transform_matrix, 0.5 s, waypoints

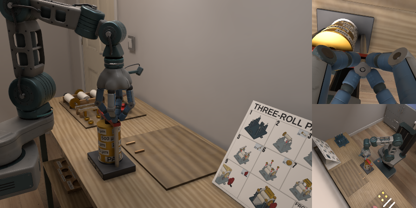R 412 -75 214, 0 0 -100, -59 -81 0, 19, tips 0 -20 156, 17 0 158, 0 18 157, -21 0 158. Base. Camera 77 -904 562, 48 82 -33, 87 -50 1
matrix: 0.808 -0.589 0.002 0.412 -0.589 -0.808 0.000 -0.075 0.002 -0.001 -1.000 0.214; gripper: 0.019; thumb: 0.000 -0.020 0.156; index: 0.017 0.000 0.158; middle: 0.000 0.018 0.157; ring: -0.021 0.000 0.158
base: 0.000 0.000 0.000

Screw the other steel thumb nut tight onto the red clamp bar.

matrix: -0.126 -0.992 0.001 0.411 -0.992 0.126 0.002 -0.076 -0.002 0.000 -1.000 0.213; gripper: 0.004; thumb: 0.000 -0.008 0.151; index: -0.007 0.002 0.144; middle: -0.001 -0.004 0.144; ring: 0.002 0.002 0.145
